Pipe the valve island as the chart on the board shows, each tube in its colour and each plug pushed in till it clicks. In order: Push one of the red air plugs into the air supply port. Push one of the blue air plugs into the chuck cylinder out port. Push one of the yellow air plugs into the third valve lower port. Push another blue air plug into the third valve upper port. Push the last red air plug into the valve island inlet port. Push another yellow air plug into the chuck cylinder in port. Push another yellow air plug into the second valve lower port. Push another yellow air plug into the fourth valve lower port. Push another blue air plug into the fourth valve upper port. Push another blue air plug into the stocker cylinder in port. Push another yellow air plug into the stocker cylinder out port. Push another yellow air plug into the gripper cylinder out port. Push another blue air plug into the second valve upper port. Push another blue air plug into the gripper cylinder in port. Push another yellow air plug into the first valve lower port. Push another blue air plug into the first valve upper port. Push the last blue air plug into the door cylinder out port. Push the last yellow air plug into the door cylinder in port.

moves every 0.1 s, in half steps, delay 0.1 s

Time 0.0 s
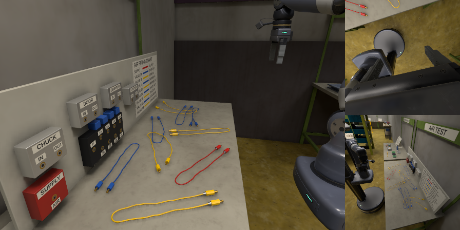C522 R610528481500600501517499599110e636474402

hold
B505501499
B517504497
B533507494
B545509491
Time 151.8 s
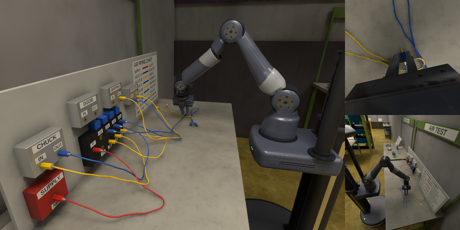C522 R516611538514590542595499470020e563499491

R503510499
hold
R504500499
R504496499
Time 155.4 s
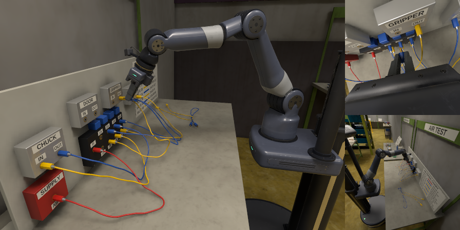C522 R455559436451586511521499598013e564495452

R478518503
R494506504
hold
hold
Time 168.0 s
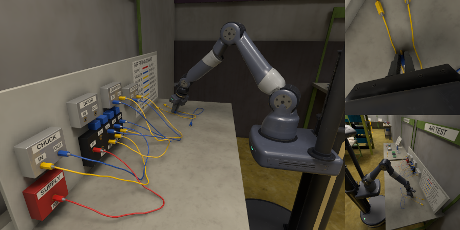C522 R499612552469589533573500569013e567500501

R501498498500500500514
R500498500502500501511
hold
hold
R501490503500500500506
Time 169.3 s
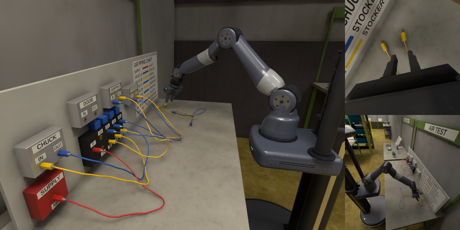C522 R488600577472587539581500559030e563509510

R484514543
R494518519501502503500
hold
hold
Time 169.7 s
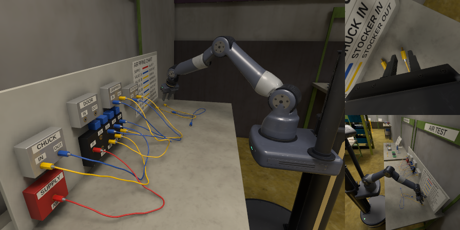C522 R485602585473587542584500555030e560515514

hold
hold
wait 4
R499520502500502500500
R497544503
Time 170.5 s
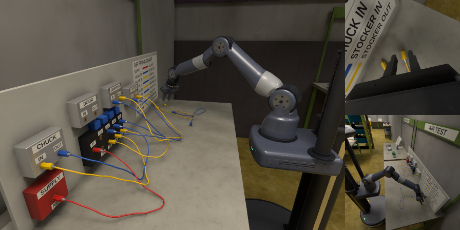C522 R485603585473586542584500555030e560515514

R497550503
R500538500500500500500
R503520499
hold
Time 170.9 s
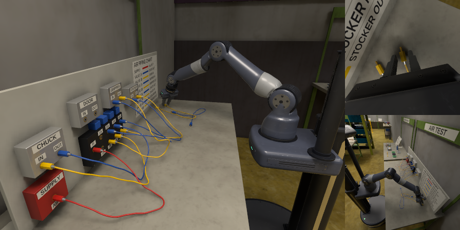C522 R484612585473587542584500554030e558520516

hold
R502498501500500500470
hold
hold
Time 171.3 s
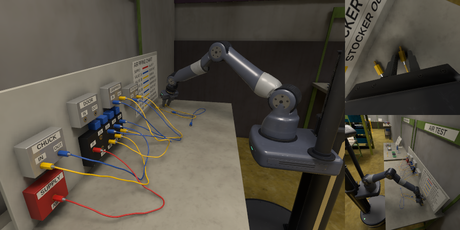C522 R484612586473587542584500554019e558520516

hold
R503494499
R503474499
R500454500
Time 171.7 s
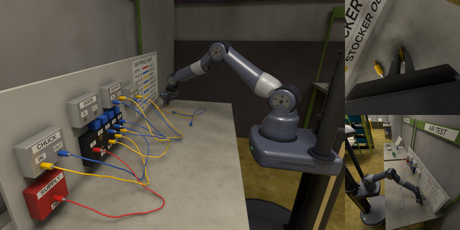C522 R484611586473587542584500554013e558519515

R500444500500500500500
R501452498
R501470498
R503490499
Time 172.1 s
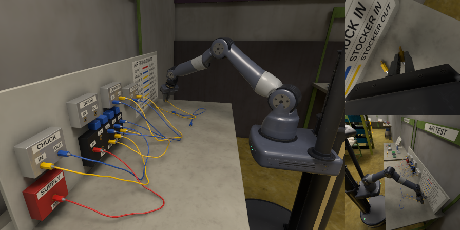C522 R484601585473587542584499554013e560515514

hold
hold
R509478484500498500500
R520454465500496500500
R533428446500496500500
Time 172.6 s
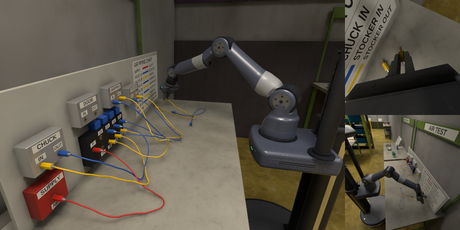C522 R486597582473587542583499555013e563510511

R540414431500494500500
R542406423500492500500
R543404420498492499500
R544406418498492499500
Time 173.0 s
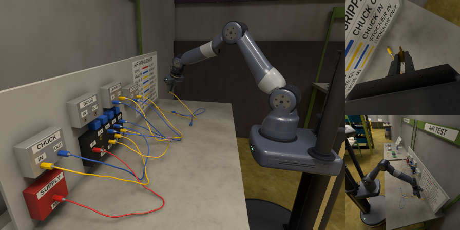C522 R493580569470586541581499559013e575493499

R543410413498492499500
R543422407499490497500
R541432396499488497500
R539450389500486500500
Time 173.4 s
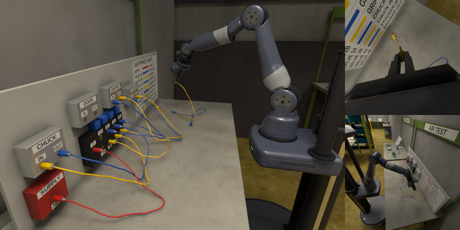C522 R503563549468587539576499565013e590481484

R535464381500484500500
R533478376498482499500
R531488375498482499500
R529494373498482499500
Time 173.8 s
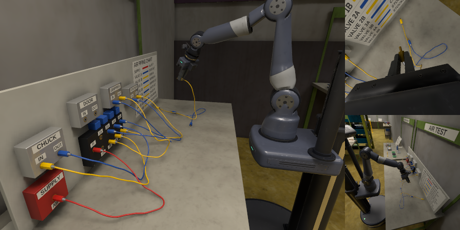C522 R511556520463586534567499574013e606475472

R527496372499482497500
R528496370499480497500
R527496374498480499500
R524496371498482499500
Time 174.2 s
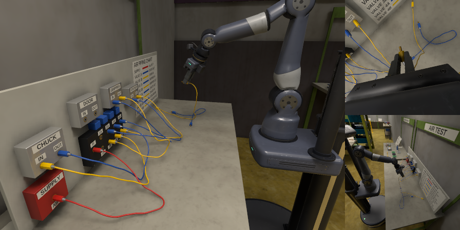C522 R516555496459586530557499582013e619474467

R517498371498482499500
R503502370498480499500
R488504372498480499500
R467506375498482499500
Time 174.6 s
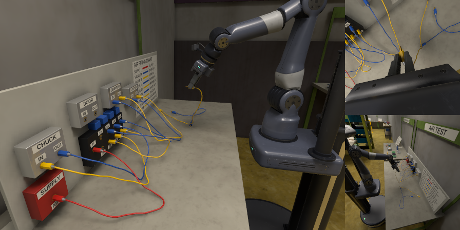C522 R518555466455586523544499590013e621474467

R448508382498484499500
R431512391498486499500
R419514395498486499500
R414514402500486500500
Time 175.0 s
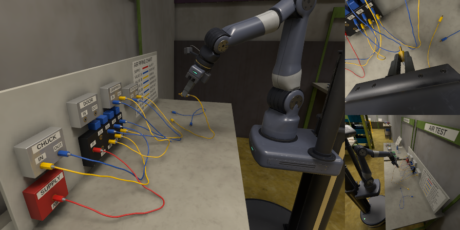C522 R507557444454587518536499593013e604476460

R414514404500486500500
R409518405499486502500
R408522409497488501500
R406528421497490501500
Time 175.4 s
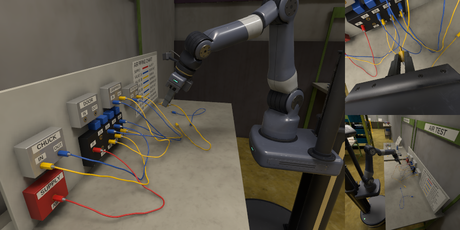C522 R485561422453587514526499597013e585483449

R403538430499490502500
R403552449499492502500
R406564467
R411572483
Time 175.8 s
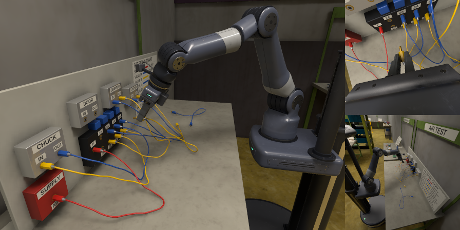C522 R465571410452587511521499598013e565498439

R418578494
R433582499
R451580503
R467570504
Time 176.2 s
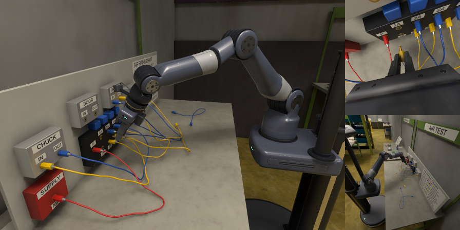C522 R451586408452587511521499598013e552513436

R482554504
R493528502
R499508502
hold
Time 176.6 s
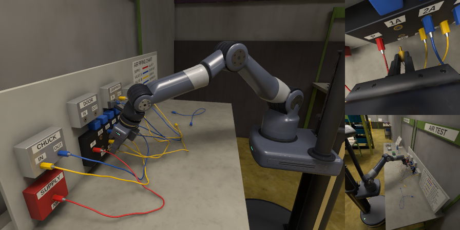C522 R447596409451587511521499598013e549518435

hold
hold
hold
R503498503
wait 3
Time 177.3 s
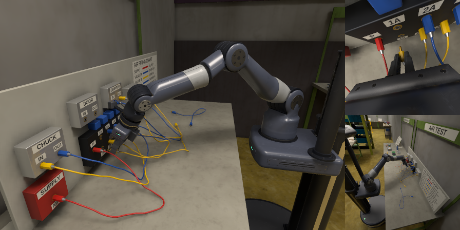C522 R447596409452587511521499598013e549518435

R494496511
R487496519
R483498520
R485498514
R487496508
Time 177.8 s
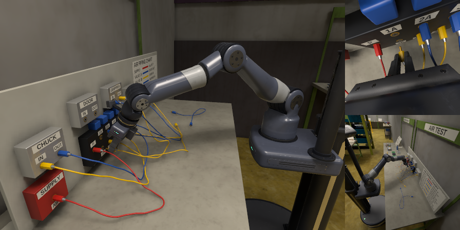C522 R444596412452587511521499598013e547520437

R487496506
R488498504
R488498504
R492498504
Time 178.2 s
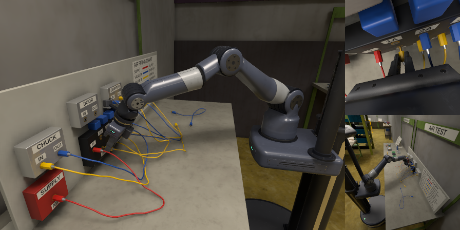C522 R441596413452587511521499598013e545523437

hold
hold
hold
R492496504
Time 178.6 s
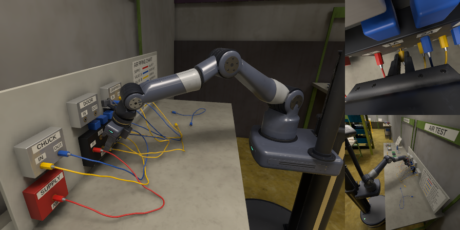C522 R440596413452587511521499598013e545524437

R487498506
R484498505
R481498506
hold
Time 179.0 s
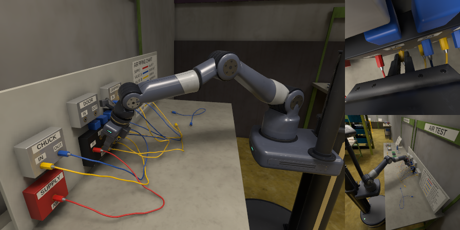C522 R439596413453587511521499598013e543527437

hold
R499498504
R506498502
R508498501
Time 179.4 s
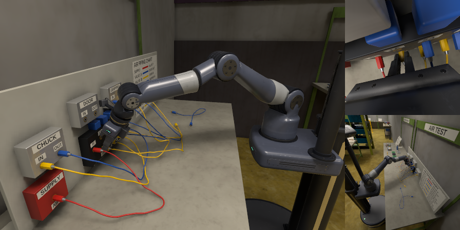C522 R439596413451587510520500598013e544526437

hold
hold
R503496503501500498515
R501496503501500498513
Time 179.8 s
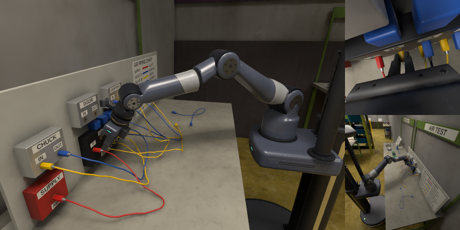C522 R439596413451587511520499598016e544525437

R501496503500500500500
R504494501500500500505
R512474502
R523448501
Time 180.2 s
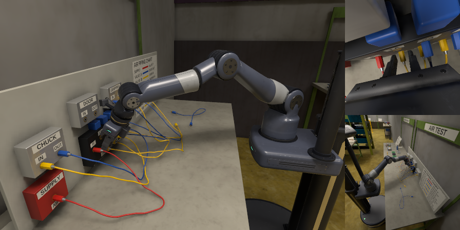C522 R439594414452587511520499598030e544524437

R537420508
R551404517500502500500
R560394524500504500500
R561392531500504500500
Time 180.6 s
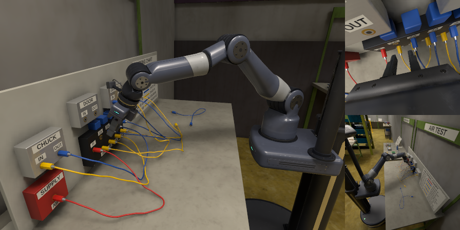C522 R449575416451587511522499598030e555508441

R563400552500506500500
R560416574500508500500
R550446599501508498500
R541472617501510498500
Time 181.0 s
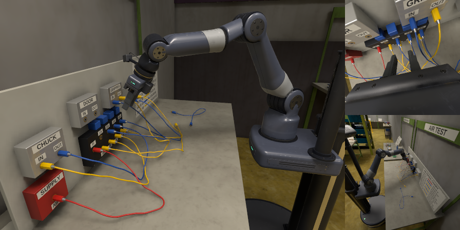C522 R461557431452587514526499596030e568492450

R534492627500512500500
R531496628500512500500
R531498628500512500500
R531498628500512500500
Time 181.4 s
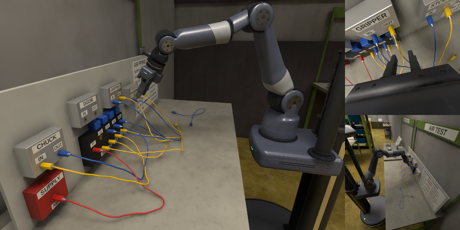C522 R469557462453587518535500594030e576486460

R532498626500512500500
R532500626500510500500
R534506627500510500500
R535516623501512498500
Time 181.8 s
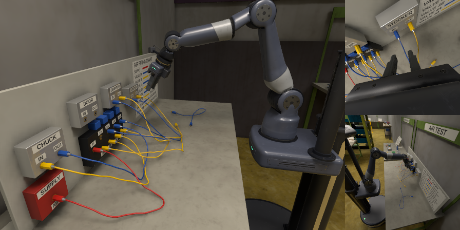C522 R476558489455587521543500590030e582483469

R537534618503512499500
R541550612502510501500
R543562605500510500500
R545568601500510500500
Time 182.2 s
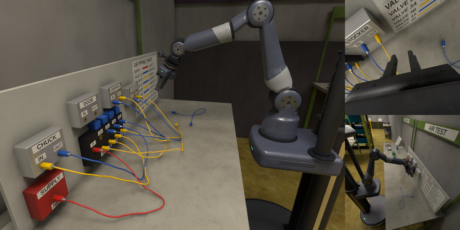C522 R484569513457587525549500587030e583483477

R545572599502510501500
R545570599502510501500
R545570599500510500500
R543570599500510500500
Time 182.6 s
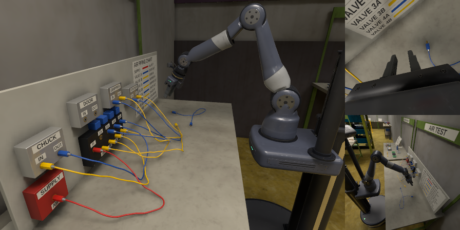C522 R493585535459587528555500583030e580486486

R541572592500508500500
R538572582502508501500
R526562555
R514548528
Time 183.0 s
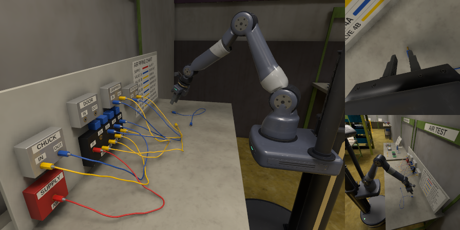C522 R499598549460587530559500581030e575492497

R507528511500502500500
hold
hold
hold
hold
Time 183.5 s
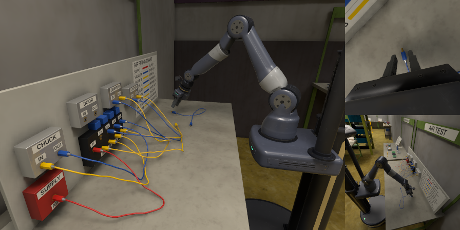C522 R500602550460587530560500580030e574493499

hold
R501498498
hold
R501500498
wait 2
R500514500500498500500
R499530502500496500500
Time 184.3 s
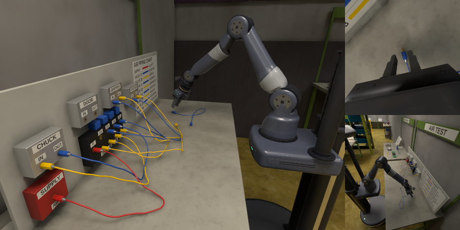C522 R500603550460587530559500581030e573494499

R499538504
R501536503
R502532501
R502524501
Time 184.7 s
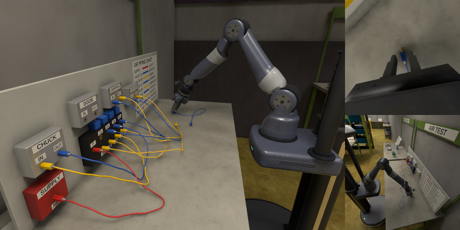C522 R499610551460587529558500581030e569498502

R500512500
hold
R503500499
R503500499500500500470
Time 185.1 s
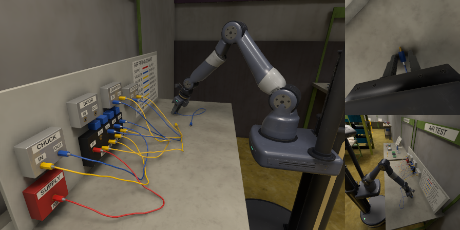C522 R499613551459587529558500581029e569499502

hold
hold
hold
hold
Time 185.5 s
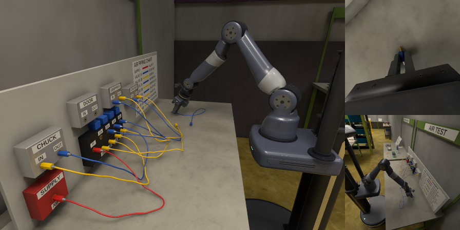C522 R499613550459587529558500581013e569499502

hold
R502496501
R502476501
R500454500
R500446500
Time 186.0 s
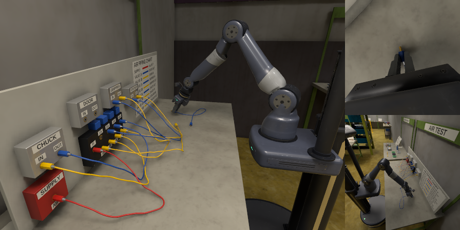C522 R499607551460587529558500581013e571496501

R500452500
R500470500
hold
hold
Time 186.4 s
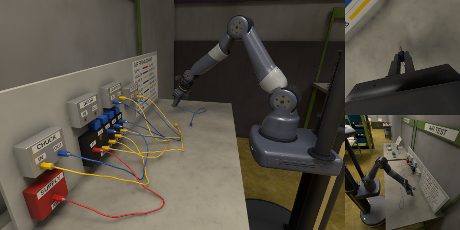C522 R499602551460587529558500581013e574494499

hold
R508482482500498500500
R518464459500496500500
R529446438500494500500
R535434421500494500500
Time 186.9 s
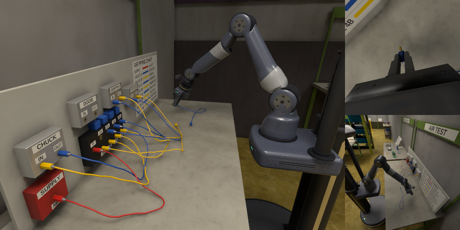C522 R502597545459587529557499582013e579488493

R535428408500492500500
R531432401500492500500
R522442394498492499500
R516450387498490499500
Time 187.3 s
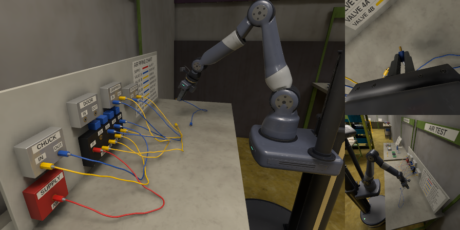C522 R508582525457586527552499585013e594479479

R507460384499490497500
R500468380499490497500
R493478380498488499500
R488484376500488500500
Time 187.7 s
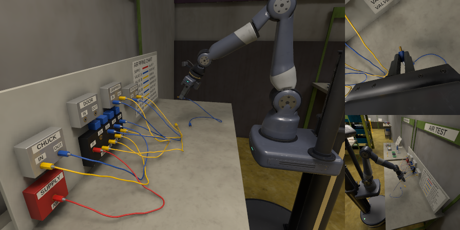C522 R509574497456587523545499589013e603476470

R486486377500490500500
R484488377498490499500
R481488378498488499500
R477488379498488499500
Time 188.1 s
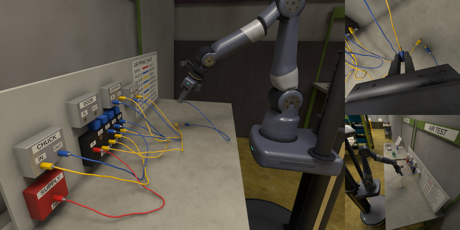C522 R506571470454587520538499593013e603476465

R467488382498490499500
R459488383498490499500
R447490388500490500500
R438488393499490502500
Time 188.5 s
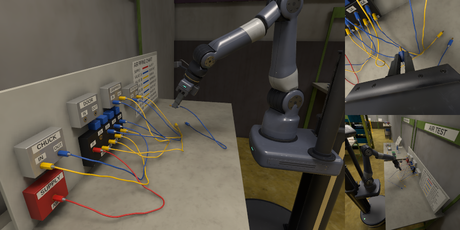C522 R499569448453587517532499595013e595478459

R430488399497490501500
R424488405498490499500
R418492410500490500500
R416494415499492502500
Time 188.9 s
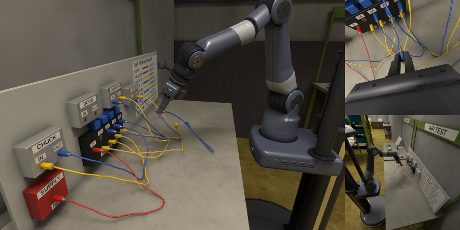C522 R483566426453587513525499597013e580485449

R412498422499492502500
R406506433499494502500
R405522456499496502500
R409540476499496502500
